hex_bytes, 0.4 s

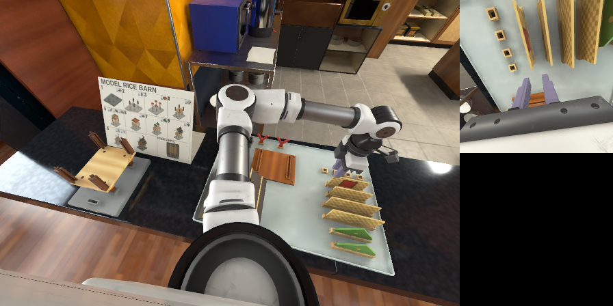R 372 527 333, 0 100 1, -25 0 -97, 24. Base. Head 8 52. Camera 650, 0 79 61, 100 0 0

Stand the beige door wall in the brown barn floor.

B057A68D27F47F081AC8F800800800800800
